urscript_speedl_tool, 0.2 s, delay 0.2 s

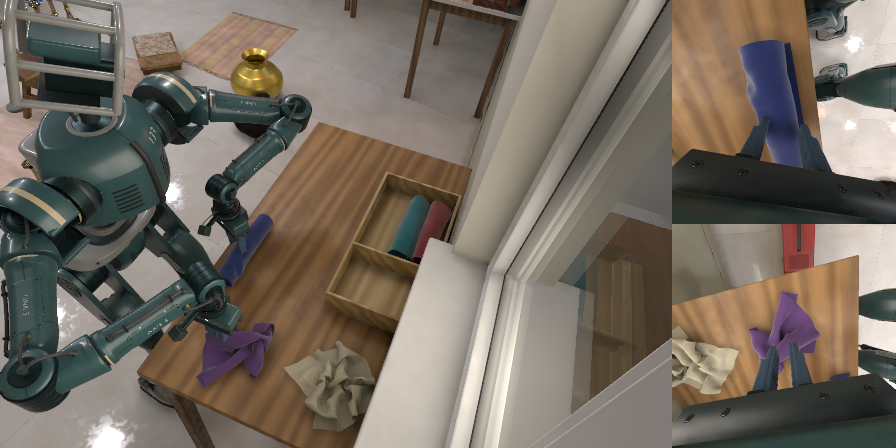R -199 954 486, 0 100 0, -92 0 38, 16. L -209 1042 806, 10 99 -4, -66 10 74, 40. Base. Camera 1102, 5 76 65, 100 -6 0

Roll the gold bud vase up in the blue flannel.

speedl(in_tool([0.000, 0.000, 0.000, 0.00, 0.00, 0.00]), a=5) # right
rq_move(218) # right
speedl(in_tool([0.013, 0.028, -0.002, 0.00, 0.00, 0.00]), a=5) # left
rq_move(162) # left
set_base([0.000, 0.000, 0.00])
